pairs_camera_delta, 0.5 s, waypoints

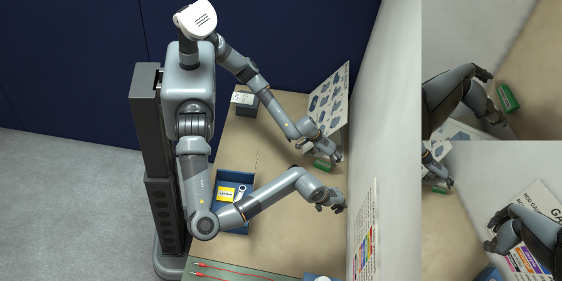R 408 233 1488, 2 64 77, 94 -28 21, 32, tips 17 23 123, 26 71 125, 6 71 125, -15 71 121. L 517 78 1911, 16 46 87, -86 -38 35, 96, tips 16 10 122, 29 -102 125, 6 -104 125, -13 -40 67. Base. Camera 2406, -2 -64 -77

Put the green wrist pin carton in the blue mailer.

R: position x=+0 y=+0 z=+0 grip=+1 thumb thumb_x=+0 thumb_y=+0 thumb_z=+0 index index_x=+0 index_y=+1 index_z=+0 middle middle_x=+0 middle_y=+1 middle_z=+0 ring ring_x=+0 ring_y=+0 ring_z=+0 | L: position x=+2 y=+36 z=+41 thumb thumb_x=+0 thumb_y=+0 thumb_z=+0 index index_x=+0 index_y=-1 index_z=+0 middle middle_x=+0 middle_y=+0 middle_z=+0 ring ring_x=+0 ring_y=+0 ring_z=+0 | base forward=+0 left=+0 turn_left=+0.0
